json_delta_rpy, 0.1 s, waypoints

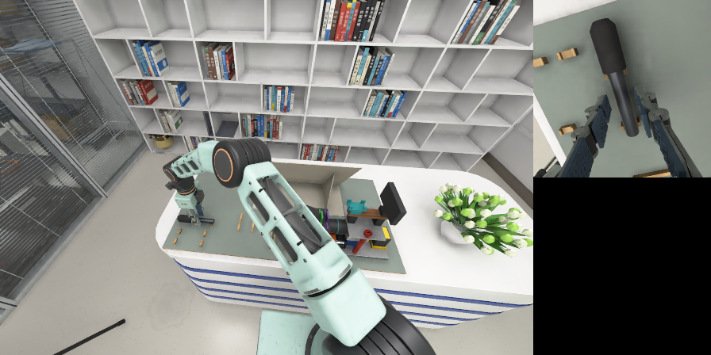R 447 482 54, 0 0 -100, 100 0 0, 35. Base. Camera 0 143 786, 69 7 -72, 11 -99 0

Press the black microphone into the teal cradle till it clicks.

{"arm": {"position": {"x": 2.0, "y": 0.2, "z": -10.0}, "rotation": {"roll": 0.0, "pitch": -0.1, "yaw": -0.5}}, "base": {"forward": 0.0, "left": -0.5, "turn_left": 0.0}}
